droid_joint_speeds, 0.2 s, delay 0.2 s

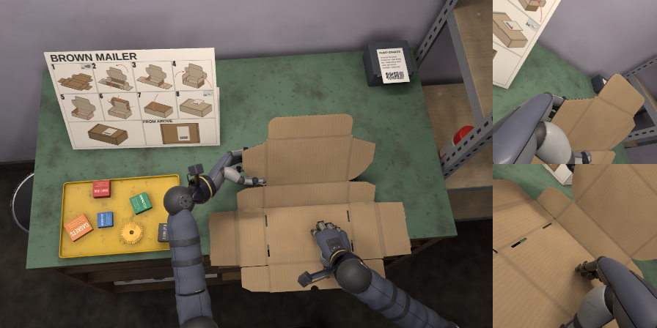R joints 19 11 -47 119 -1 -98 42, 429 -18 21, -5 -1 -100, 99 13 -5, 96, tips 15 -12 123, 21 106 124, 4 106 125, -13 107 122, -28 104 102. L joints 30 13 1 80 72 -72 37, 628 130 145, -9 -97 -20, -96 3 29, 58, tips 15 -11 124, 21 -85 125, 4 -82 125, -12 -84 122, -27 -82 111. Torso joints 680. Base. Camera 213 201 1266, 36 -3 -93, -8 -100 0

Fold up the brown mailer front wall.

[0.01, -0.01, 0.00, -0.01, 0.00, 0.00, 0.00, 0.00, 0.000, 0.000, 0.000, 0.000, 0.000, 0.000, 0.000, 0.000, 0.000, 0.000, 0.000, 0.000, 0.000, 0.000, 0.000, -0.86, 0.14, 0.15, 1.09, -0.13, 0.37, -0.68, 0.42, 0.000, 0.000, 0.000, 0.000, 0.000, 0.000, 0.000, 0.000, 0.000, 0.000, 0.000, 0.000, 0.000, 0.000, 0.000, 0.000, 0.000, 0.000, 0.00]
